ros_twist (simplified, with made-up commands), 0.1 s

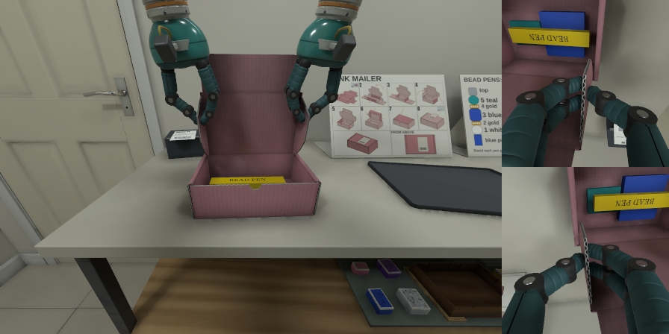R 574 -110 1000, 22 12 -97, -7 99 10, 0, tips 0 -7 145, 12 7 146, -12 8 145. L 561 100 997, 23 -11 -97, -1 99 -12, 0, tips 0 8 145, 12 -7 146, -12 -6 146. Base. Head 0 25. Camera 200 0 1053, 91 0 -42, 0 -100 0

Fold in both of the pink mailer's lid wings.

right_twist: {linear: {x: -0.040, y: 0.002, z: -0.025}, angular: {x: 0.08, y: -0.41, z: -0.11}}
right_gripper: {position: 0.000}
right_thumb: {thumb_x: 0.000, thumb_y: 0.000, thumb_z: 0.000}
right_index: {index_x: 0.000, index_y: 0.000, index_z: 0.000}
right_middle: {middle_x: 0.000, middle_y: 0.000, middle_z: 0.000}
left_twist: {linear: {x: -0.042, y: -0.005, z: -0.021}, angular: {x: -0.03, y: -0.46, z: 0.11}}
left_gripper: {position: 0.000}
left_thumb: {thumb_x: 0.000, thumb_y: 0.000, thumb_z: 0.000}
left_index: {index_x: 0.000, index_y: 0.000, index_z: 0.000}
left_middle: {middle_x: 0.000, middle_y: 0.000, middle_z: 0.000}
cmd_vel: {linear: {x: 0.000, y: 0.000}, angular: {z: 0.00}}
head: {pan: 0.00, tilt: 0.00}
